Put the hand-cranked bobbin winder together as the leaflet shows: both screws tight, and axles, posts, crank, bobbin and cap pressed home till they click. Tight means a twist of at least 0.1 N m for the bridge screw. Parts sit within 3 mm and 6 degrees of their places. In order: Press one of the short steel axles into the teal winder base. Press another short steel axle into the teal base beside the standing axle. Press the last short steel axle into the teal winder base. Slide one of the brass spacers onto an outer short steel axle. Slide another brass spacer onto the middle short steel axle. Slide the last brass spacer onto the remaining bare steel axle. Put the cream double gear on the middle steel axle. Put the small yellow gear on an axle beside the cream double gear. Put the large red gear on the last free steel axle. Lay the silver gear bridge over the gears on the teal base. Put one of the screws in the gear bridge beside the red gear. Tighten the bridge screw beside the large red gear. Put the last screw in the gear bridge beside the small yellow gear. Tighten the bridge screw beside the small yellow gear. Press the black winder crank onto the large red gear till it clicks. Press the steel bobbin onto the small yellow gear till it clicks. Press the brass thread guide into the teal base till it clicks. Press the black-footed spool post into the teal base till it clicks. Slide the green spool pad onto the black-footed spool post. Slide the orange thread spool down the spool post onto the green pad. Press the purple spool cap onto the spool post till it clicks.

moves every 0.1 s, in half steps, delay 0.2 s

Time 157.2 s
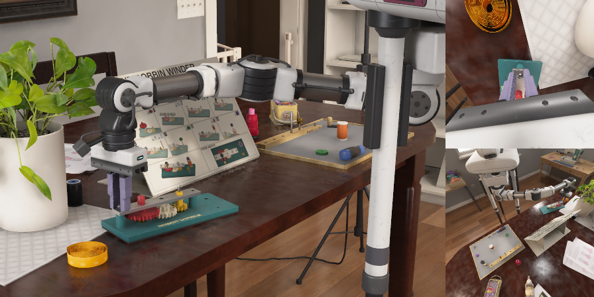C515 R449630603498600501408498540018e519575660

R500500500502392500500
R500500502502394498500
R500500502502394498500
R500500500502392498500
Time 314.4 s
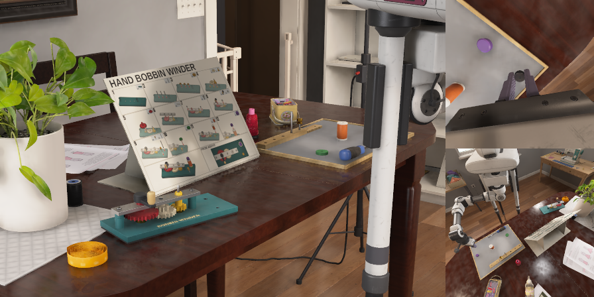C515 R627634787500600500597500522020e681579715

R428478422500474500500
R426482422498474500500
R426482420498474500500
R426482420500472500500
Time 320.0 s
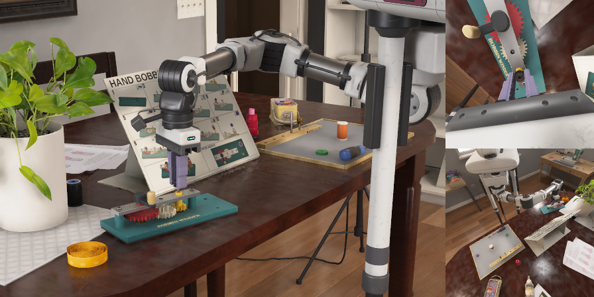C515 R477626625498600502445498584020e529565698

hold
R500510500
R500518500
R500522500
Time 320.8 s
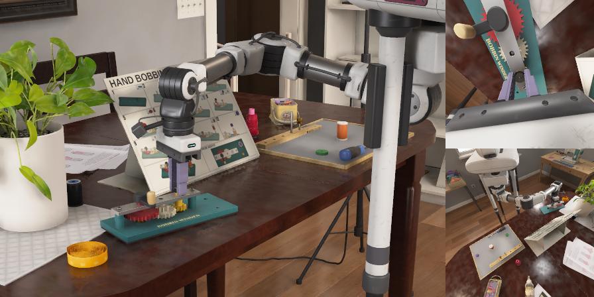C515 R477629625498600502446498584020e529567698

R500506502
R500502502500500498511
hold
R500502500500500500500
hold
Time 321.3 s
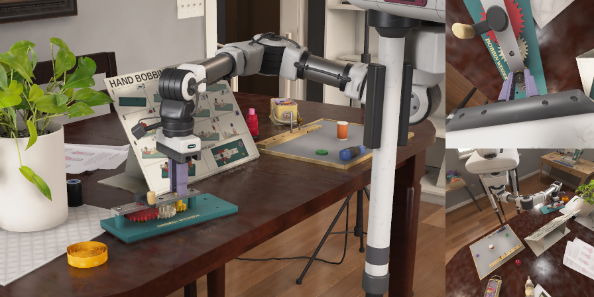C515 R477629625499600502445498584020e529567698

hold
hold
hold
hold
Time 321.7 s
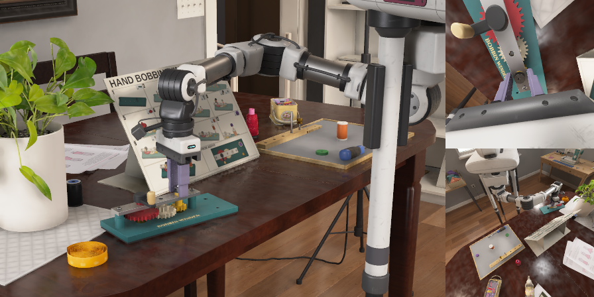C515 R477629625499600502445498584031e529567698

R500484500
R500468500
R500462500
R502468500
R502482500
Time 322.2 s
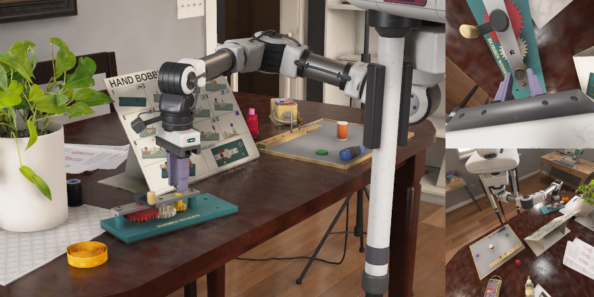C515 R477624625499600502445498584031e529564698

R500494500
hold
R500500500500500500479
hold
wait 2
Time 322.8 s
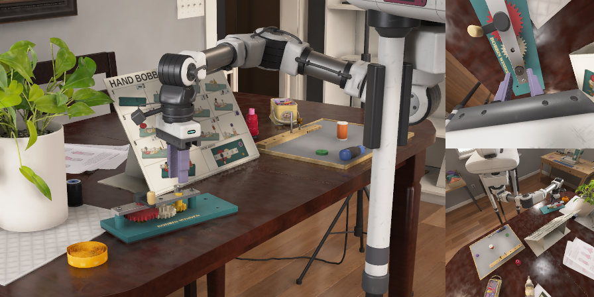C515 R477622625499600502445498584031e530563698

hold
hold
hold
hold
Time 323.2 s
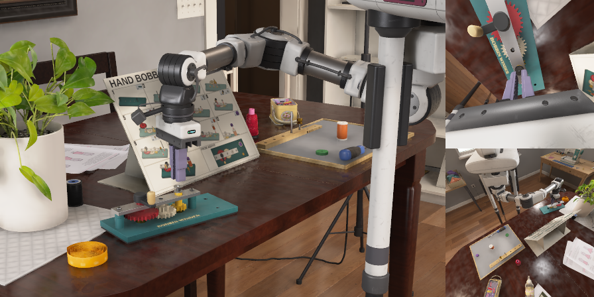C515 R477622625499600502445498584009e530563698

R500506500
R500514500
R500518500
R498518500
R500518500
R500518500
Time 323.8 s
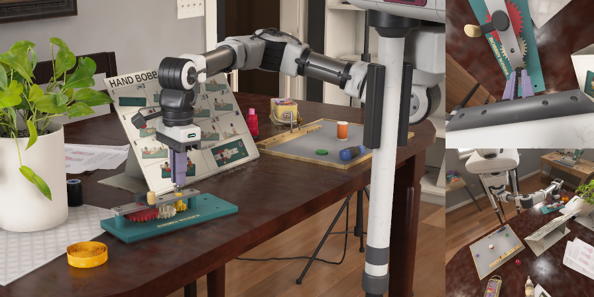C515 R477624625499600502445498584009e529565698

hold
R500516500
hold
hold
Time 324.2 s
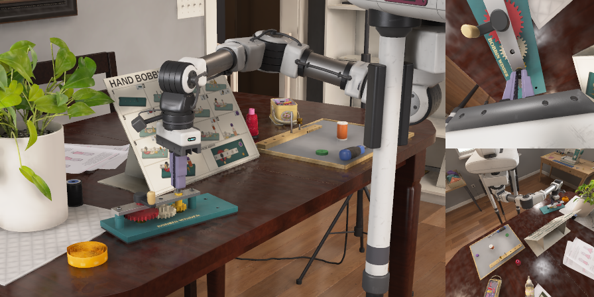C515 R477626625498600502446498584009e529565698

R502490502
R506466509500502498523
R519456538500508500500
R533464568500512500500
R541478590500516500500
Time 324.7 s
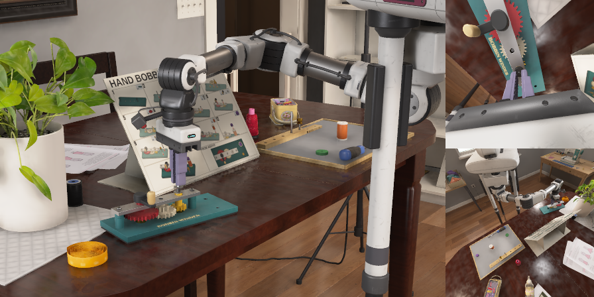C515 R478621627499600502447498584009e531562701

R544488595500518500500
R546494597498518498500
R548494597498518498500
R548496597500518500500e573500572
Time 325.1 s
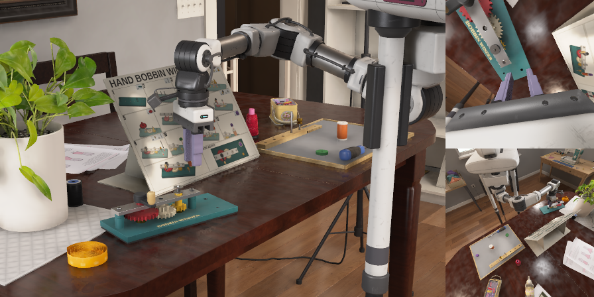C515 R487617646498600502457498590032e544558719

R548496597500518500500
R546498597500518498500
R546500597500518498500
R546500597500518498500
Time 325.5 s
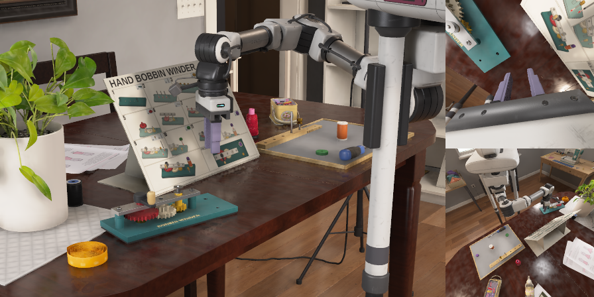C515 R498616667499600501470499595032e562558734

R546500597500518498500
R546500597500516500500
R548500597500516500500
R548500597500518498500
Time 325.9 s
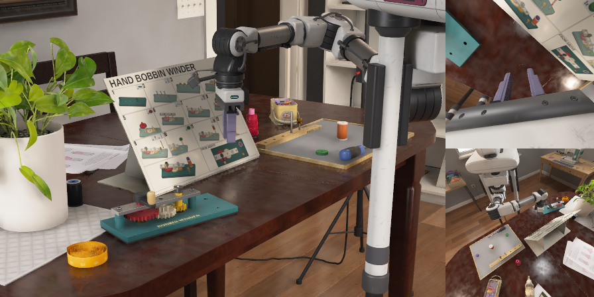C515 R508616687499600501483499599032e581559744

R546500597500518498500
R546500597500518500500
R546500597500518500500
R548500597500518498500e578516507
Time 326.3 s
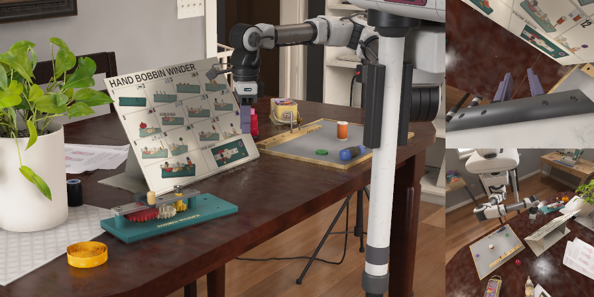C515 R518616709500600501496499600032e601561748

R546502597500518498500
R546502597500518500500
R546502597502518500500
R548502597502518500500
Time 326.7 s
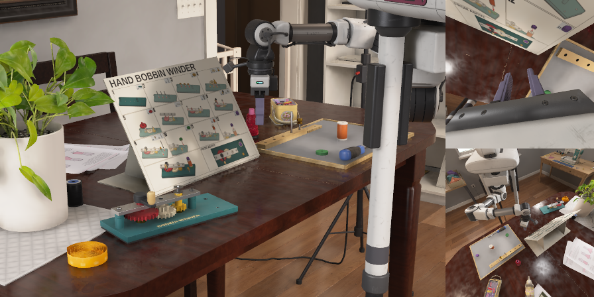C515 R528616729500600500509500600032e618564749

R546502597500518500500
R546504597500518500500
R546504597500518498500
R548504597500518498500
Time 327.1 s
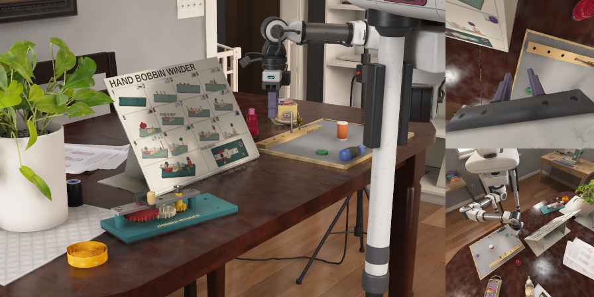C515 R538616750499600500523500597032e629566748

R546504597500518500500
R546504597502518500500
R546504595502516500500
R545506591500516500500
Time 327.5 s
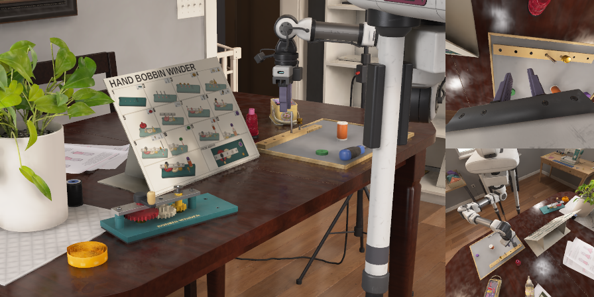C515 R548617771500600500536500593032e635568746

R540508584500516500500
R530518563502512500500
R518524540502508500500
R509518518
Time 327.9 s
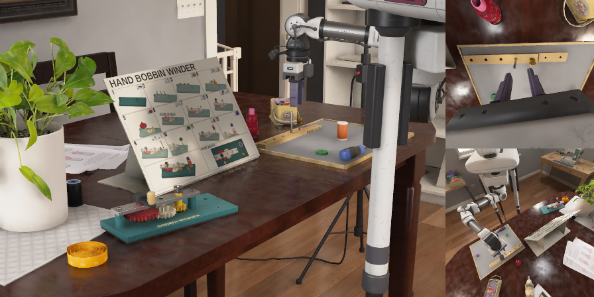C515 R558619790500600499547501588032e636570747

hold
hold
hold
R498518502
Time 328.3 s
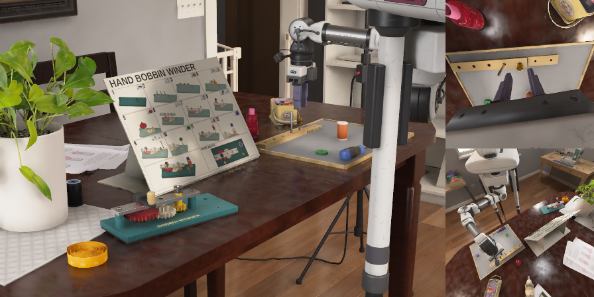C515 R559622794499600500549500587032e636571747

R498536502
R500544500
R500540500
R500536500
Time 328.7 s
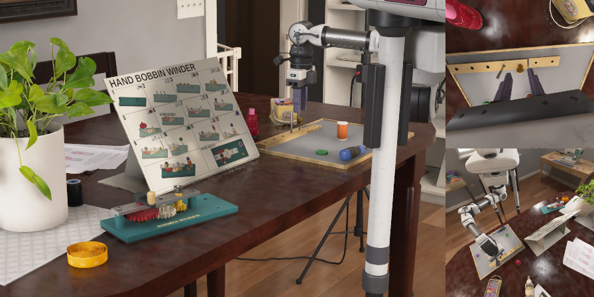C515 R559627794500600500549500587032e636574747

R500532500
R500518500
hold
hold
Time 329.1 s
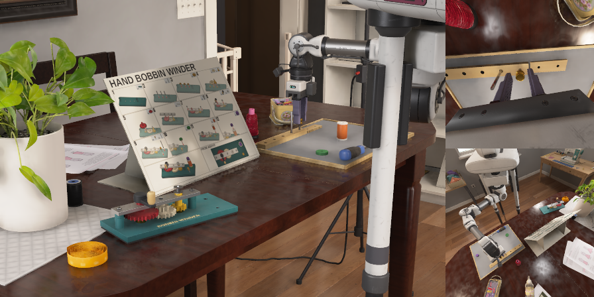C515 R559634794500600500549500587032e637577747

R500500500500500500468
hold
hold
hold
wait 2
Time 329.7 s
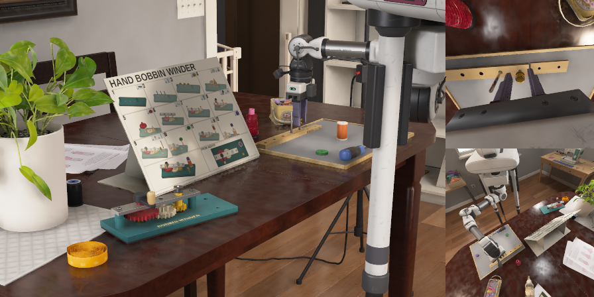C515 R559634794499600500549500587021e637577747

hold
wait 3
R500474500
R500444498
R499414496500498500500
